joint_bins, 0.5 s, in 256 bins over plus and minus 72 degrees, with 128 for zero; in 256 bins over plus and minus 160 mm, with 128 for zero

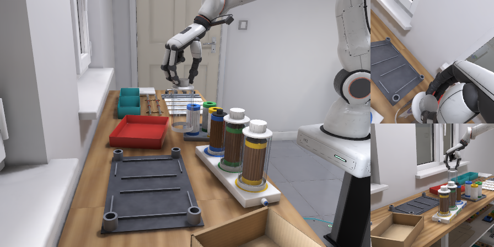R joints 33 10 98 16 54 -69, 611 -245 270, -1 0 -100, 100 8 -1, 34, tips 22 38 176, 33 93 178, 8 93 177, -14 61 80, -31 59 72. Torso joints 468. Base. Camera 1004 760 484, -35 -87 -33, -93 37 3

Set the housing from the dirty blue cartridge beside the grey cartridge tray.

128 135 139 144 111 118 36 128 128 128 128 128 128 128 128 128 128 128 128 128 128 128 128 128 128 128
